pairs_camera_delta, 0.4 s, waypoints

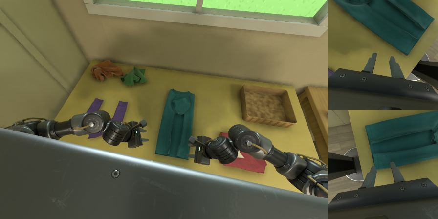R 126 198 678, -39 27 88, 19 -91 36, 40. L -99 133 714, 40 22 89, 26 91 -34, 37. Base. Head 12 60. Camera 1567, 0 -50 -87

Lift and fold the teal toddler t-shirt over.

L: position x=+57 y=+38 z=-21 rotation rx=-0.9 ry=+10.6 rz=+23.1 | head pan=-0.1 tilt=+0.0
